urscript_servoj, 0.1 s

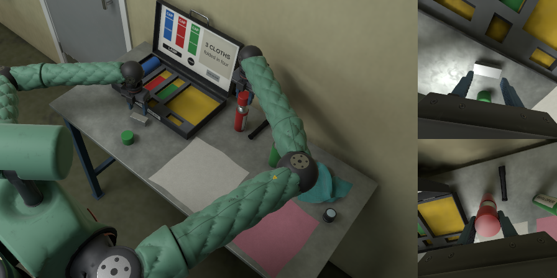R joints 94 21 -94 77 94 -89 55, 913 -12 184, 0 0 -100, 0 -100 0, 46. L joints 57 63 -60 121 77 -97 67, 650 335 80, 0 0 -100, 23 -97 0, 60. Torso joints 664. Base. Camera -34 -569 1317, 49 37 -79, 64 -77 3
servoj([1.6432, 0.3728, -1.6322, 1.3396, 1.6423, -1.5454, 0.9626]) # right
rq_move(148) # right
servoj([0.9985, 1.0948, -1.0476, 2.1068, 1.3453, -1.6933, 1.1641]) # left
rq_move(115) # left
set_torso([0.664])
set_base([0.000, 0.000, 0.0000])

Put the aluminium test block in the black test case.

servoj([1.6392, 0.3736, -1.6332, 1.3432, 1.6371, -1.5405, 0.9662]) # right
rq_move(161) # right
servoj([0.9952, 1.0957, -1.0486, 2.1056, 1.3422, -1.6886, 1.1614]) # left
set_base([0.000, 0.000, 0.0002])
